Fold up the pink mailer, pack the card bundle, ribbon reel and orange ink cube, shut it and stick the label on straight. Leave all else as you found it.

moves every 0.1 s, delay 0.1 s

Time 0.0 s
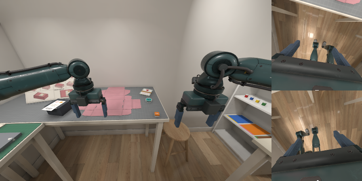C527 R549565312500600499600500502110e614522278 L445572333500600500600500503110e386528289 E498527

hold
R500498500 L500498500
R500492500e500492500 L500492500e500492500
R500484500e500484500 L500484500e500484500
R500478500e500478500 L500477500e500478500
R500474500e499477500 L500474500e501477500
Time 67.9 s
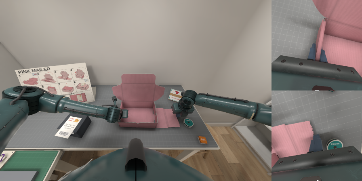C542 R568636338507599513600493496000e614557281 L470633345502581558600500498009e402556305 E500542

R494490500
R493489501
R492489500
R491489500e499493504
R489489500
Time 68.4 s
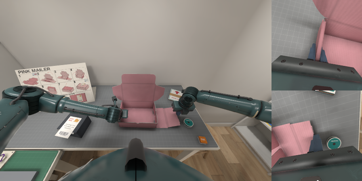C542 R566630338507599513600494496000e614554282 L470633345501581558600500498009e402556305 E500542

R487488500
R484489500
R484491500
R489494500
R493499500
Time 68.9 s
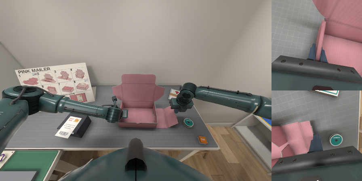C542 R562625338507599514600493496000e613553284 L470633345501581558600500498009e402556305 E500542

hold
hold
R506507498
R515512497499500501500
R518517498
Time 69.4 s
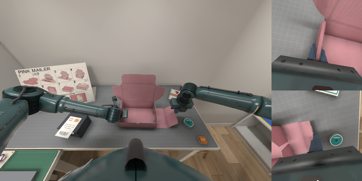C542 R564627338506599513600494496000e614553282 L470633345501581558600500497009e403556305 E500542

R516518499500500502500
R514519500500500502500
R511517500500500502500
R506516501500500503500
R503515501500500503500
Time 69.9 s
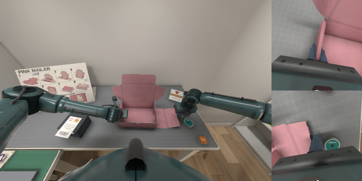C542 R570635337503599513600497496000e616555279 L470633345501581558600500497009e402556305 E500542

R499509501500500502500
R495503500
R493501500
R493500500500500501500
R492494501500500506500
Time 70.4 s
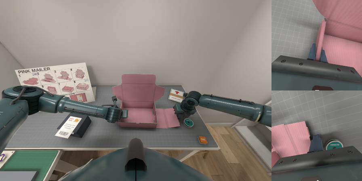C542 R569638337501599513600500496000e616557279 L470633345501581558600500497009e402556305 E500542

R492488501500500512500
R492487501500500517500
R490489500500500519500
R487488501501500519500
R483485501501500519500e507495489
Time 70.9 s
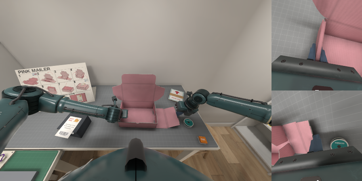C542 R564632337476596514597525496000e619555274 L470633345501581558600500497009e402556305 E500542

R480479502502500518500
R477474502502500517511
R476473501502500511500
R476474501501500504523
R472477501
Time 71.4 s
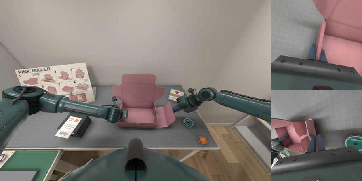C542 R553619338452586518587550497016e621553270 L470633345501581558600500497009e402556305 E500542

R469482502499500500520
R468489503
R468494504500500501519
R469500505
R470506506500500502521e486505519
